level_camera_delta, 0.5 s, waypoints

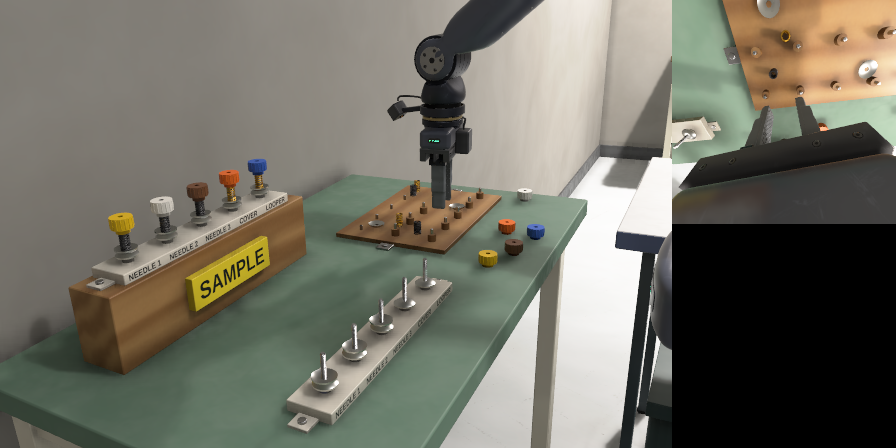R 156 335 1014, 0 100 0, 36 0 93, 35. Base. Camera 410, -2 35 94, 100 5 0

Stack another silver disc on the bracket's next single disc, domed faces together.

R547524627501487499500 B500500500
